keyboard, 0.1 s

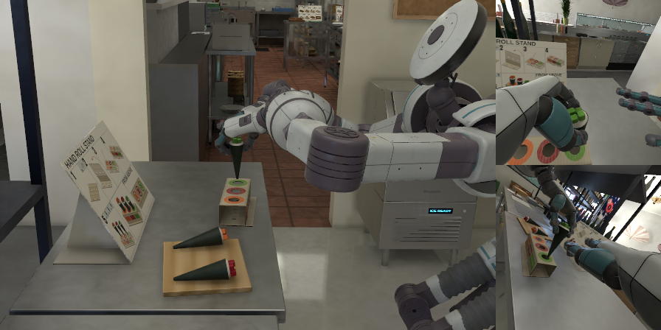R -1 522 1813, -28 91 -31, -60 -42 -69, 59, tips 89 108 107, 47 180 116, 8 194 121. L -25 474 1611, -8 79 60, 99 1 10, 33, tips 21 -31 153, 29 -85 154, 6 -84 154. Base. Camera 660, 1 31 95, 100 -2 0

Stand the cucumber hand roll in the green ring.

R> x1 L> d2 f11 w1 k3 x15
